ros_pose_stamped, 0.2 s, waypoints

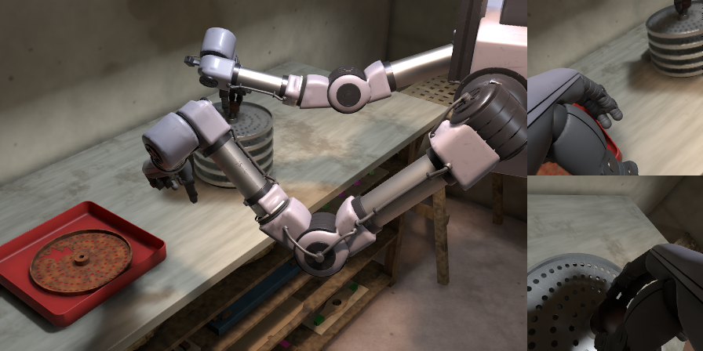R 664 -179 200, 0 1 -100, 4 -100 -1, 38, tips 14 19 125, 23 73 125, 5 73 125, -12 42 56, -28 39 51. L 584 242 211, -15 -25 -96, -81 58 -2, 49, tips 15 -15 124, 23 -79 125, 5 -78 125, -11 -40 66, -27 -37 59. Base. Camera 79 1136 866, 30 -80 -52, -94 -35 -1
right_pose: {position: {x: 0.6637, y: -0.1791, z: 0.1996}, orientation: {x: -1.000, y: -0.019, z: -0.001, w: 0.004}}
right_gripper: {position: 0.0385}
right_thumb: {thumb_x: 0.0144, thumb_y: 0.0194, thumb_z: 0.1245}
right_index: {index_x: 0.0228, index_y: 0.0727, index_z: 0.1251}
right_middle: {middle_x: 0.0050, middle_y: 0.0729, middle_z: 0.1250}
right_ring: {ring_x: -0.0117, ring_y: 0.0419, ring_z: 0.0560}
right_little: {little_x: -0.0275, little_y: 0.0391, little_z: 0.0508}
left_pose: {position: {x: 0.5840, y: 0.2423, z: 0.2110}, orientation: {x: 0.449, y: -0.881, z: 0.079, w: 0.127}}
left_gripper: {position: 0.0487}
left_thumb: {thumb_x: 0.0150, thumb_y: -0.0149, thumb_z: 0.1242}
left_index: {index_x: 0.0234, index_y: -0.0789, index_z: 0.1253}
left_middle: {middle_x: 0.0050, middle_y: -0.0784, middle_z: 0.1250}
left_ring: {ring_x: -0.0113, ring_y: -0.0399, ring_z: 0.0656}
left_little: {little_x: -0.0270, little_y: -0.0375, little_z: 0.0591}
base: {forward: 0.0000, left: 0.0000, turn_left: 0.000}

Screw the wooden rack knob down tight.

right_pose: {position: {x: 0.6626, y: -0.1791, z: 0.1975}, orientation: {x: -0.906, y: -0.424, z: 0.001, w: 0.003}}
right_gripper: {position: 0.0519}
right_thumb: {thumb_x: 0.0143, thumb_y: 0.0123, thumb_z: 0.1235}
right_index: {index_x: 0.0238, index_y: 0.0790, index_z: 0.1251}
right_middle: {middle_x: 0.0050, middle_y: 0.0801, middle_z: 0.1250}
right_ring: {ring_x: -0.0117, ring_y: 0.0410, ring_z: 0.0610}
right_little: {little_x: -0.0275, little_y: 0.0381, little_z: 0.0548}
left_pose: {position: {x: 0.5835, y: 0.2421, z: 0.2106}, orientation: {x: 0.456, y: -0.878, z: 0.078, w: 0.124}}
left_gripper: {position: 0.0494}
left_thumb: {thumb_x: 0.0148, thumb_y: -0.0145, thumb_z: 0.1238}
left_index: {index_x: 0.0234, index_y: -0.0789, index_z: 0.1256}
left_middle: {middle_x: 0.0050, middle_y: -0.0781, middle_z: 0.1253}
left_ring: {ring_x: -0.0114, ring_y: -0.0398, ring_z: 0.0657}
left_little: {little_x: -0.0273, little_y: -0.0376, little_z: 0.0590}
base: {forward: 0.0000, left: -0.0001, turn_left: 0.000}
